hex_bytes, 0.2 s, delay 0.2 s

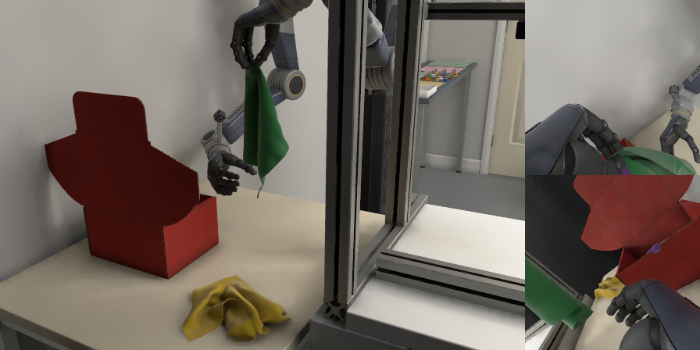R -58 434 1206, 76 13 -64, -65 1 -76, 45, tips 15 17 124, 21 77 126, 4 77 126, -13 78 122, -28 79 109. L -22 153 1115, -17 98 12, 83 21 -52, 0, tips 16 -41 123, 21 -56 125, 4 -56 125, -13 -52 122, -27 -54 110. Base. Camera 549, -1 34 94, 100 3 0

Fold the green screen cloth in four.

800800800800800800882800800800800800800800800800800800800800800800800800800800800800FFF800800800800800800800800800800800800800800800800800800
